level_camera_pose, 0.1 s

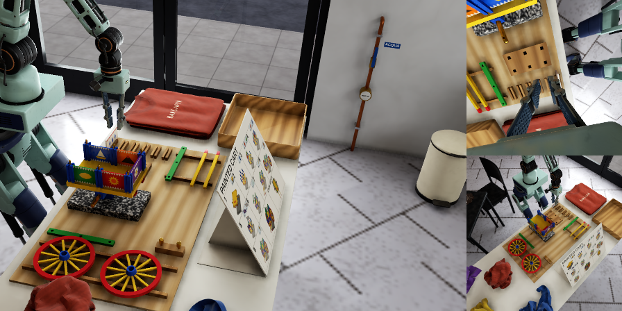R -325 919 1480, 0 100 -1, -98 0 20, 22. Base. Camera 1070, 4 57 82, 100 -7 0
R419730620500600499402500520022 B500500500

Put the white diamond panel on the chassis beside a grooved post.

R414738631500600500402500520022
